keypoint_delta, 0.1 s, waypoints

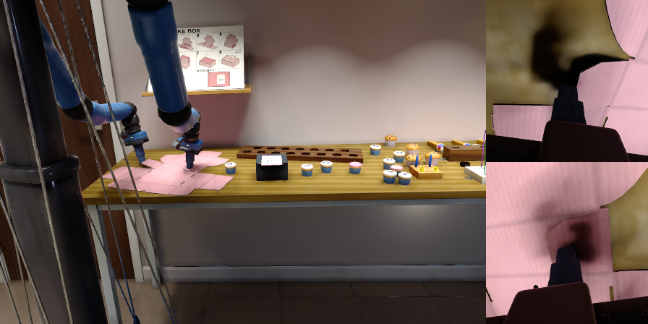R -245 469 1417, -13 97 21, 92 20 -33, 0. L -471 461 1501, 17 98 -6, 93 -18 -33, 0. Base. Camera 493, -1 31 95, 100 4 0

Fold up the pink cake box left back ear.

R500516501499499499498500498 L493495506537486487531494489 B500500500
